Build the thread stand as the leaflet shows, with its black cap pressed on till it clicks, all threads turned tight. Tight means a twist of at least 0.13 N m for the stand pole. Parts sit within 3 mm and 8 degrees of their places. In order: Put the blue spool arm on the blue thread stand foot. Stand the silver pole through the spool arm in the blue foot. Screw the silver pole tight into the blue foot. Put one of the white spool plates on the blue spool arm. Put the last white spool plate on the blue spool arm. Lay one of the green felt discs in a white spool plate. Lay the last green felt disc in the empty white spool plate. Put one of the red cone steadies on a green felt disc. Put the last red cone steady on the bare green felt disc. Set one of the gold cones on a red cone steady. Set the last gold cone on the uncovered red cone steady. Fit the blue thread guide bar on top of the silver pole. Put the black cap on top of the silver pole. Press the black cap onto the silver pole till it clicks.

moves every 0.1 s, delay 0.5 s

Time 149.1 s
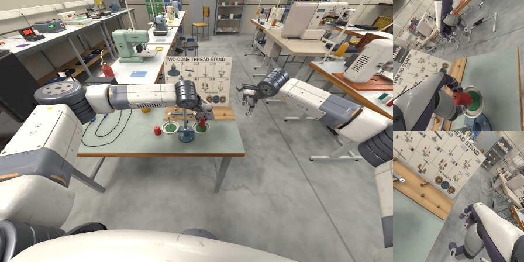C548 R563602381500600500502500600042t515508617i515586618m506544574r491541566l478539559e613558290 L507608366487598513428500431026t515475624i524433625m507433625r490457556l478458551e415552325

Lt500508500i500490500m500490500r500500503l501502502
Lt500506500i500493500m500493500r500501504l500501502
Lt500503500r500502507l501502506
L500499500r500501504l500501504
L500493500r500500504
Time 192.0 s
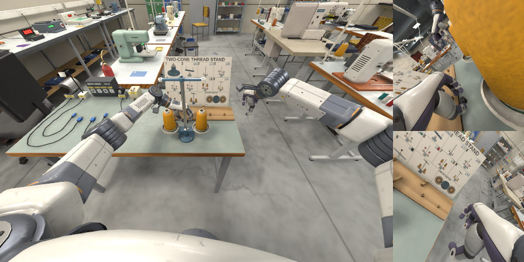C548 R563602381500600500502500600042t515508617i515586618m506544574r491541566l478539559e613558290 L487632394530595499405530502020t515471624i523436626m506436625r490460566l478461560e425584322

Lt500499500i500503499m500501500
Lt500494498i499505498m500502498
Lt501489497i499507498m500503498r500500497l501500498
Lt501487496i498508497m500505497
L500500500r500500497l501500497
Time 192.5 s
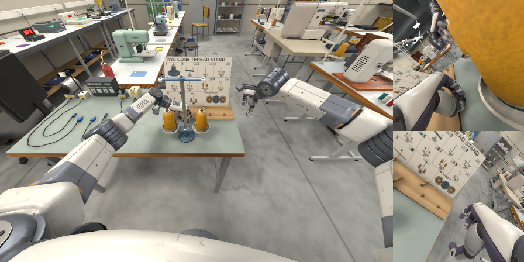C548 R563602381500600500501500600042t515508617i515586618m506544574r491541566l478539559e613558290 L487633394530595499405530502010t515467625i524443626m506442626r490460566l478461560e426584322

L500494500r500500497
L500487500r500500497l501500498
L500475500i499507498r500500497l500500498e488488500
L500464499
L500455498r500499497l500500498
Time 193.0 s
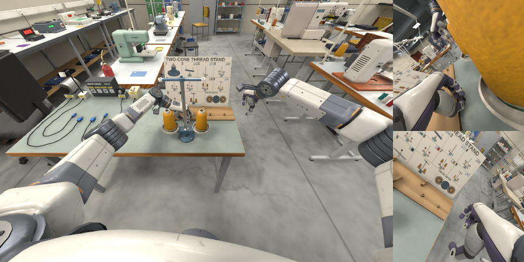C548 R563602381500600500501500600042t515508617i515586618m506544574r491541566l478539559e613558290 L487633394530595499405530502008t515466624i524444626m506443625r490460563l479461557e426584322

L501451496
L501448495r500499498l500499498
L501448493
L500449492e488479501
L500450491500501500500t502488496r499499499l500499499e490477502
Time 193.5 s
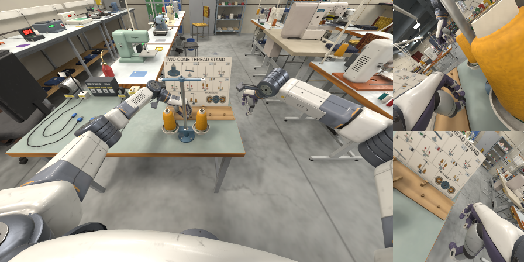C548 R563603381500600500501500600042t515508617i515586618m506544574r491541566l478539559e613558290 L487619393530595500405530502007t515466624i524444626m506443625r490460559l479461554e420578322

L501450490
L501450488
L501450487500501500500r500498499l500499499
L501450486
L501450484e495478500
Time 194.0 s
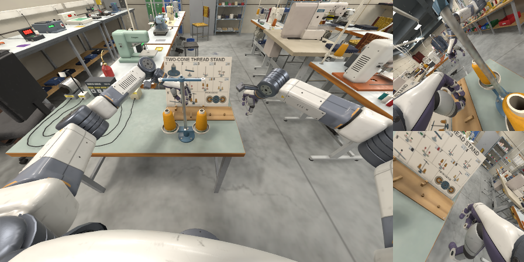C548 R563603381500600500501500600042t515508617i515586618m506544574r491541566l478539559e613558290 L487592390530596500404530502007t515466624i524444626m506443625r490459557l478459552e414568323

L501452482e494478499
L501454479e494478499
L501457476e494483498
L500466474e490488495
L500480475e488493494
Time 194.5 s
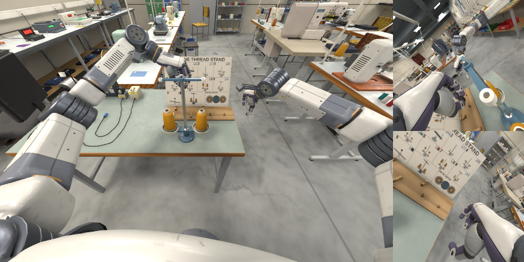C548 R563603381500600500501500600042t515508617i515586618m506544574r491541566l478539559e613559290 L487565383529596500404529503007t515466624i525444626m506443625r490457556l478458551e411558323

L500491481499499500500
L500498488
L500501494500499500500t503488496i498508497
L500501498
L500501499
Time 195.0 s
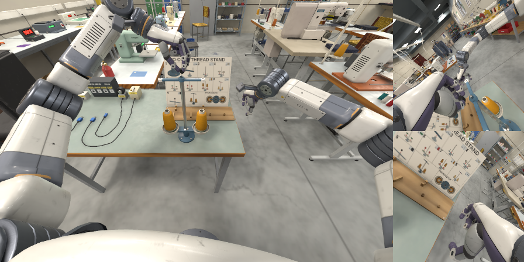C548 R563603381500600500501500600042t515508617i515586618m506544574r491541566l478539559e613559290 L487546370529596500404529503007t515466624i525444626m506443625r490457556l478458551e406550322

hold
hold
hold
hold
L500500501499500499500
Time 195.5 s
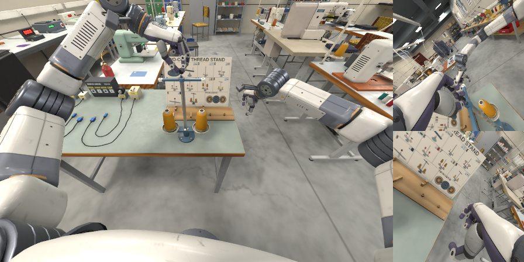C548 R563603381500600500501500600042t515508617i515586618m506544574r491541566l478539559e613559290 L487546367529596500404529501007t516466624i525444626m506443625r490457556l478458551e403550320

L499501501
L499505501
L500507500
L500508500
L500507500
L500505500
hold
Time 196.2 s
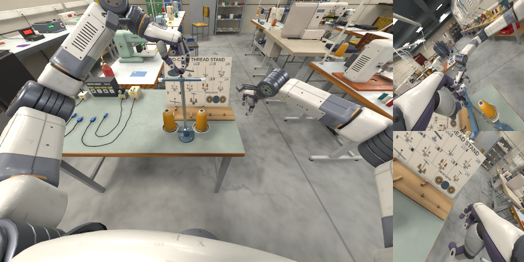C548 R563603381500600500501500600042t515508617i515586618m506544574r491541566l478539559e613559290 L487547367530595499405530501007t516466624i525444626m506443625r490457556l478458551e403551320

hold
hold
Lt501494499i499504499m500502500
Lt501500500i500500501m500501500
Lt500502500i500498500m500498500
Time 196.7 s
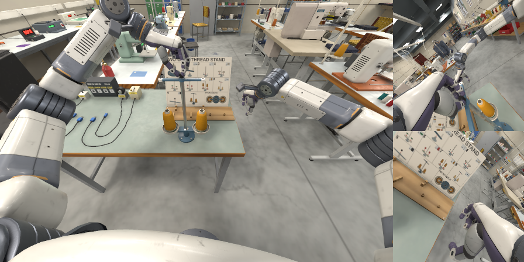C548 R563603381500600500501500600042t515508617i515586618m506544574r491541566l478539559e613558290 L487549367530595499405530501007t516466624i525444626m506443625r490457556l478458551e403552320

Lt500504499i500496499m500496499
Lt500503500
Lt500502500m500497500
Lt500499500i499495500r500502504l501502503
Lt500499500i499497500m500498501r500501503l501503504
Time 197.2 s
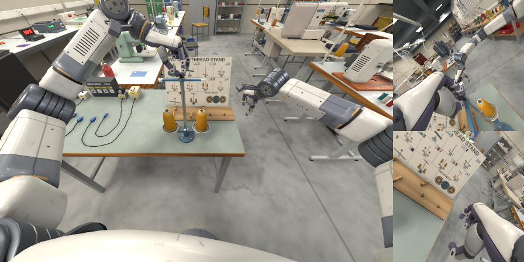C548 R563603381500600500501500600042t515508617i515586618m506544574r491541566l478539559e613559290 L487549367530595499405530501010t516468624i525443627m506442625r490457556l478458551e403552320

L500497500r500502507l500501504
L500492500t499500500r500501504l500501502
L500490500504499502500t499496500i500506500m500505500r500501506l501501505
L501494500509498506500
L501497499513498509500i500506500m500505500
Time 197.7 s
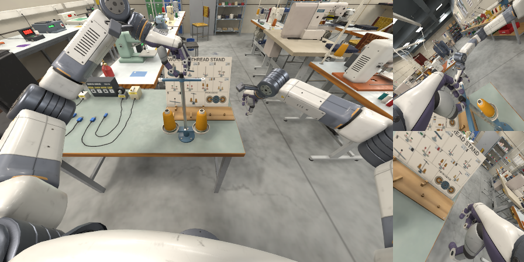C548 R563603381500600500501500600042t515508617i515586618m506544574r491541566l478539559e613559290 L487549367530595499405530501017t516470624i524437626m506438625r490458558l478459553e403552320

L501497499514498510500t500496501i500506500m500505500
L501497499514498511500t500497500i500506500m500505500
L502498500514498511500t500495500i500506500m500505500
L502498500515498510500t500494500m500505500
L502499499514498510500
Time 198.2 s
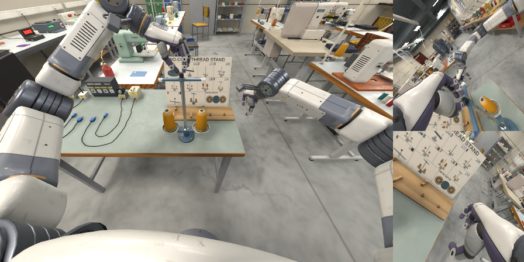C548 R563603381500600500501500600042t515508617i515586618m506544574r491541566l478539559e613559290 L487546367523597510403523502009t515466624i524442626m506442625r490459566l479461559e403549320

L501500499511498508500t500498499i499502499
L501503500t501489496i498506498m500506497r500500499l500499499
L500505501t503473487i496513494m499513492r500500497l500499498
L499506501t504472487i496513494m498513492l501500497e497499498
L499508500500500500500t503482492i498508496m500508495r500500497l501499497
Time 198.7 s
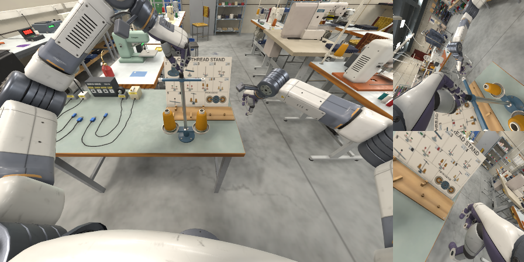C548 R563603381500600500501500600042t515508617i515586618m506544574r491541566l478539559e613558290 L487545368504593536400504502000t515460625i524449626m506449626r490459566l479461559e402543319

L499511500t502492497i500503498m501503498r500500497
L500514502t501500499i501500500m499499500r500500497l500500498
L499517503t500500499r500500497l500500498
L498518503i501498501m499500500l500500498
L497518503r500499499l500499499
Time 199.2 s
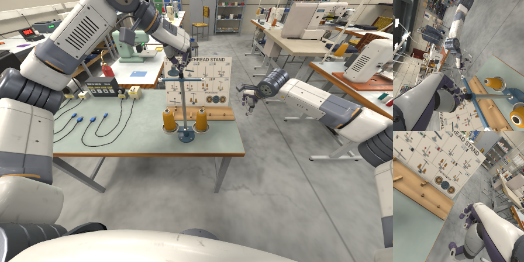C548 R563602381500600500501500600042t515508617i515586618m506544574r491541566l478539559e613559290 L487546368501591541400501501000t515456623i523451625m507451624r490459563l479460556e401542319

Lt501497499
Lr500499501l500500501
Lt501497499i502495502
hold
Lt501498499
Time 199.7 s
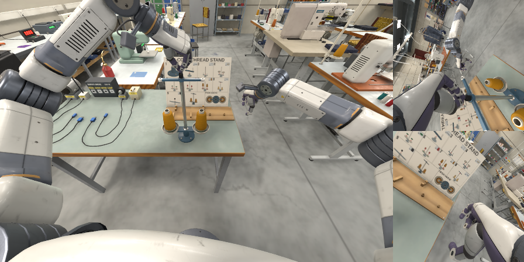C548 R562602381500600500501500600042t515508617i515586618m506544574r491541566l478539559e612559291 L488546368502591542400502501000t513460623i523454624m505450625r490459559l479460553e400543319

L497515503
L497509503i503495502m500501500
L497504503
L497499503
L498497502495500501500t500500499i502495501m500499500r500500501l500500501
L499498500488500500500t500506500i502491501m500494500r500500502l501501502
L501499500483500500500t499512501i501486501m501487501l501502503
L501501500481501500500t500513501i501487500m501487500r500500502l500501503
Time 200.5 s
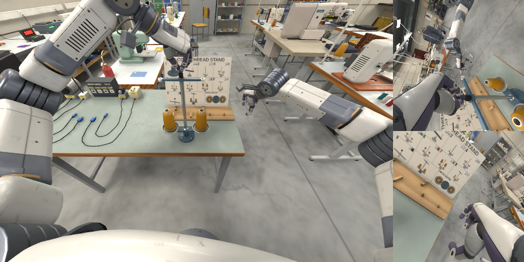C548 R563602381500600500501500600042t515508617i515586618m506544574r491541566l478539559e613558290 L488546368501591541400501501000t513460623i524453624m505450625r490458560l479460554e401542319

L501501501481501500500t500508501i499491500m501491500r500500502
L500501501481500500500i498496500l500500502
L500501500485500500500t501500500i498499500r500500502
Lt501499500
Lr500501501
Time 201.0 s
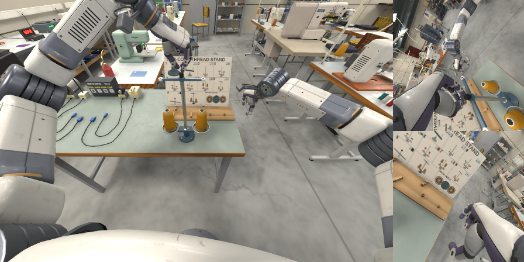C548 R563602381500600500501500600042t515508617i515586618m506544574r491541566l478539559e613558290 L487545367500597524400500501012t514468623i526440626m506441625r490458562l479461557e407541321

Lr500501501
Lt500499501i500501500
hold
hold
hold
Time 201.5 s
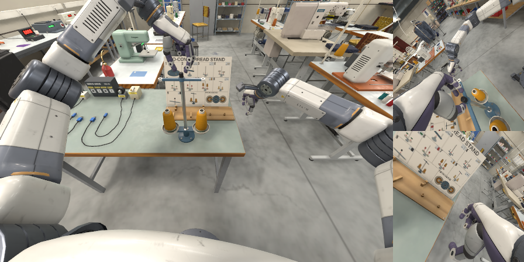C548 R563602381500600500501500600042t515508617i515586618m506544574r491541566l478539559e613558290 L487546367501600500400501502023t514472624i524434626m506435625r490459565l479461559e412540324

hold
L500507500
L500512501
L500512501
L500508501
L500504500
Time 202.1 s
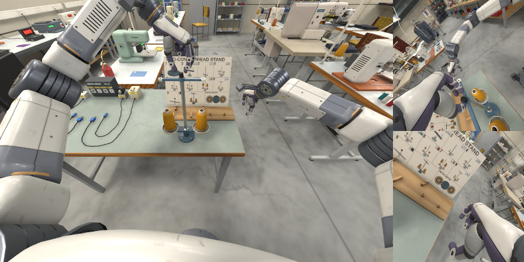C548 R563602381500600500501500600042t515508617i515586618m506544574r491541566l478539559e613558290 L487546367500600500400500502021t515471625i524435626m506435625r490460566l479461559e412540324

hold
hold
Lt500494500i500506500m500505500
hold
Lt500494499i499507499m500505500
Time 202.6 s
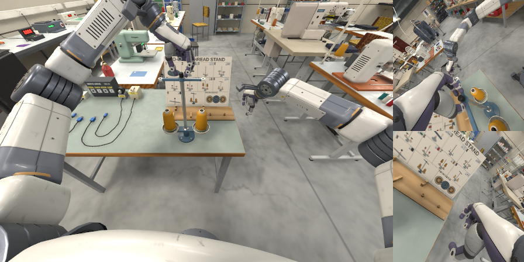C548 R563602381500600500501500600042t515508617i515586618m506544574r491541566l478539559e613558290 L487550367501600500400501502021t515471625i524435626m506435625r490460566l479461559e411543323

Lt500494499i499507499m500505500
Lt500499500i500501500m500505500
Lt501497499i500502499m500501499
Lr500500499l500499499
L500498500r500500498l500499498
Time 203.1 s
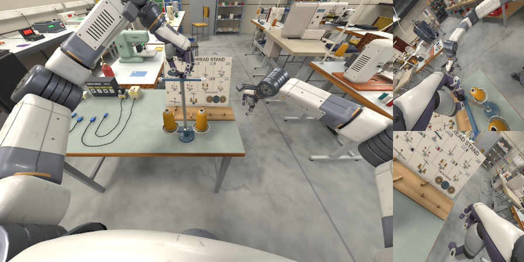C548 R563602381500600500501500600042t515508617i515586618m506544574r491541566l478539559e613558290 L487550367500600500400500502011t515466625i524441626m506440625r490460566l479461559e411543323

L500496500i499501500r500500497
L500496500e499493499
Le499496499
L500499500
hold
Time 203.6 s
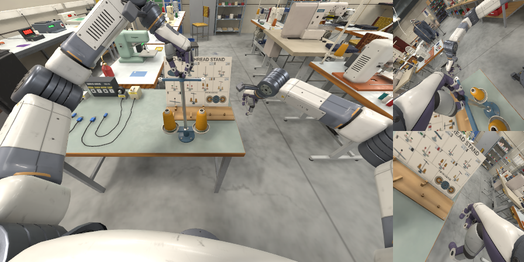C548 R563602381500600500501500600042t515508617i515586618m506544574r491541566l478539559e613558290 L487550367500600500400500502010t515466624i524442625m506441625r490460565l479460558e411543324

hold
hold
L500497499t500495499i500503499l501500499
L500495499t500494498i500504498m500502499r499499498l500500498
L500493500
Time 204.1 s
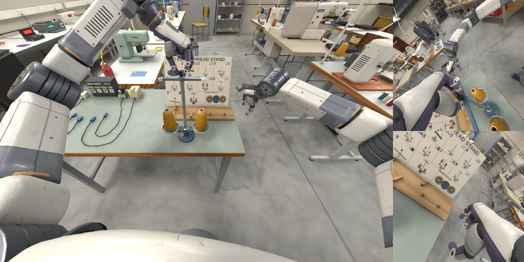C548 R563602381500600500501500600042t515508617i515586618m506544574r491541566l478539559e613558290 L487549367500600500400500502010t515466624i524441626m506441625r491460563l478460557e411541323

L500493500t501493498m500503499r500499497l500500498
L500493500l501499498
L500495500r500499498
Ll500499498
hold
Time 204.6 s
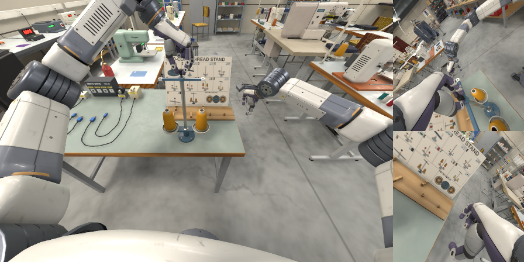C548 R563602381500600500501500600042t515508617i515586618m506544574r491541566l478539559e613558290 L487547367500600500400500502009t514465624i524442625m506441625r490459561l478460556e412540323

hold
hold
L500500500
hold
hold
L500504500
